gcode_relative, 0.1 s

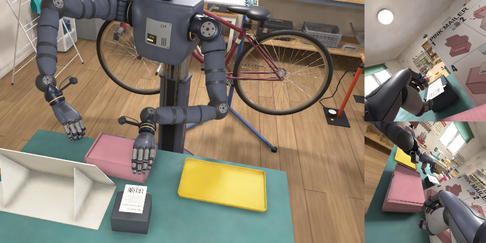R 614 -86 131, 4 13 -99, 27 95 14, 22, tips 15 28 124, 21 65 125, 4 65 125, -12 66 122, -27 68 109. L 657 205 119, 60 23 -77, -71 -28 -64, 32, tips 15 -23 124, 21 -70 125, 4 -71 125, -12 -71 122, -27 -73 109. Base. Camera 1345 619 969, -74 -28 -62, -41 91 7

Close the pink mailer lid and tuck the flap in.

T2 G91 G1 X2.8 Y1.6 Z-7.6 A0.8 B-2.0 C0.0 S32.0
